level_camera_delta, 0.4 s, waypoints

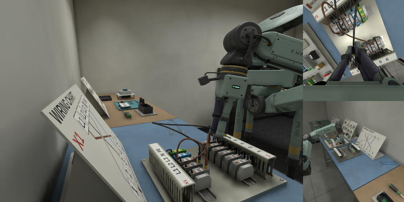R 188 165 406, -19 98 -7, 14 10 98, 6. Base. Camera 307, 0 19 98, 100 2 0

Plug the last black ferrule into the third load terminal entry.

R519498511497473537494
